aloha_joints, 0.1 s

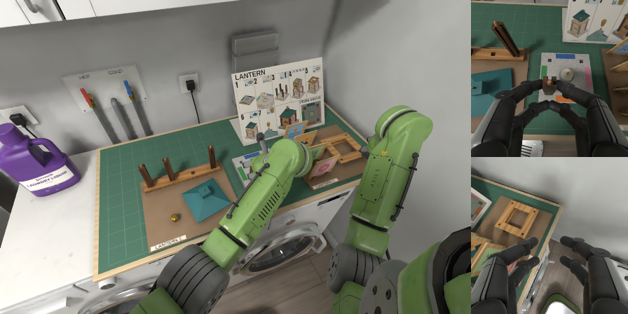R joints 35 -14 74 70 128 119 -115, 477 -531 199, 33 -47 -82, -82 -57 0, 34, tips 18 -25 146, 18 25 147, -18 25 147, -18 -25 147. L joints -50 12 61 36 115 108 -68, 554 -164 134, 57 11 -81, 20 -98 1, 13, tips 18 14 145, 18 -15 145, -18 -5 142, -18 5 142. Torso joints 739. Base. Camera 110 -16 715, 65 -11 -75, -17 -98 0
[-0.868, 0.209, 1.062, 0.622, 2.007, 1.887, -1.190, 0.10, 0.018, 0.014, 0.145, 0.018, -0.015, 0.145, -0.018, -0.005, 0.142, -0.018, 0.005, 0.142, 0.603, -0.252, 1.288, 1.230, 2.238, 2.077, -1.999, 0.27, 0.018, -0.025, 0.146, 0.018, 0.025, 0.147, -0.018, 0.025, 0.147, -0.018, -0.025, 0.147, 0.739, 0.000, 0.000, 0.000]

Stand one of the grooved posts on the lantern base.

[-0.868, 0.216, 1.051, 0.617, 2.005, 1.885, -1.178, 0.00, 0.018, -0.009, 0.134, 0.018, 0.017, 0.128, -0.018, 0.016, 0.129, -0.018, -0.016, 0.130, 0.603, -0.251, 1.288, 1.230, 2.238, 2.076, -1.999, 0.27, 0.018, -0.025, 0.146, 0.018, 0.026, 0.146, -0.018, 0.026, 0.146, -0.018, -0.025, 0.147, 0.739, 0.000, 0.000, 0.000]
